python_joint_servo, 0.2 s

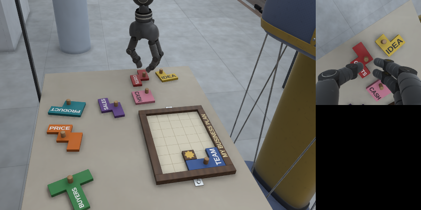R joints 100 63 -123 130 -69 -9 24, 510 -361 71, -5 2 -100, -63 78 5, 23, tips 0 -24 177, 15 22 178, -15 22 178. Torso joints 779. Camera 945 507 620, -40 -69 -61, -88 46 6
arm.servo_j([1.740, 1.092, -2.146, 2.261, -1.197, -0.155, 0.426])
arm.gripper.move(0.023)
arm.move_thumb(0.000, -0.024, 0.177)
arm.move_index(0.015, 0.022, 0.178)
arm.move_middle(-0.015, 0.022, 0.178)
torso.move(0.779)

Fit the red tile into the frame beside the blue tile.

arm.servo_j([1.727, 1.090, -2.151, 2.251, -1.193, -0.170, 0.409])
arm.gripper.move(0.024)
arm.move_middle(-0.015, 0.021, 0.178)
